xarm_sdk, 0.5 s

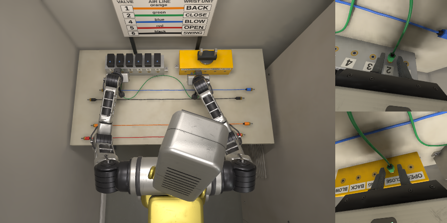R 575 -133 879, 63 0 -78, 0 100 0, 34. L 575 277 878, 52 0 -85, -1 100 0, 34. Base. Camera 76 23 2001, 25 0 -97, 0 -100 0
right.set_servo_cartesian([574.6, -132.9, 878.9, 179.9, 39.1, -180.0])
right.set_gripper_position(262)
left.set_servo_cartesian([575.2, 277.2, 878.4, -179.8, 31.6, -179.2])
left.set_gripper_position(262)
base.move(0.0, 0.0, 0.0)

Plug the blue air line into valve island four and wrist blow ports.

right.set_servo_cartesian([563.0, -137.5, 903.3, 179.3, 38.4, -186.7])
left.set_servo_cartesian([565.2, 280.0, 898.3, -179.8, 31.6, -173.1])
base.move(-0.1, 0.0, 0.0)
